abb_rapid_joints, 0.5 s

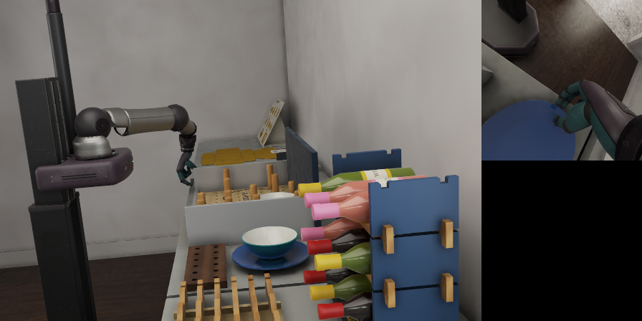R joints -46 94 73 42 -73 76 -95, 324 577 43, 50 1 -87, -87 -1 -50, 22, tips 15 28 124, 24 65 125, 6 65 125, -10 40 66, -21 39 59. Torso joints 735. Base. Camera 497 -1664 556, 2 98 -19, 100 -4 -8
MoveAbsJ [-45.9,93.9,73.2,42.1,-72.8,76.4,-95.2], vmax, fine, tool0;
g_MoveTo 21.9;
Set_thumb [14.9,28.2,124.1];
Set_index [23.7,65.2,125.2];
Set_middle [6.2,65.0,125.2];
Set_ring [-9.8,40.4,65.9];
Set_little [-21.3,39.0,59.4];
Set_torso [734.5];
Set_base [0.0,0.0,0.0];

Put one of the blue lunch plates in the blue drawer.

MoveAbsJ [-46.5,95.5,72.5,38.6,-72.6,75.5,-98.1], vmax, fine, tool0;
g_MoveTo 22.1;
Set_thumb [15.0,28.0,124.2];
Set_middle [6.1,65.1,125.1];
Set_ring [-9.9,39.8,65.3];
Set_little [-21.1,39.0,59.0];
Set_base [-0.1,0.1,0.0];
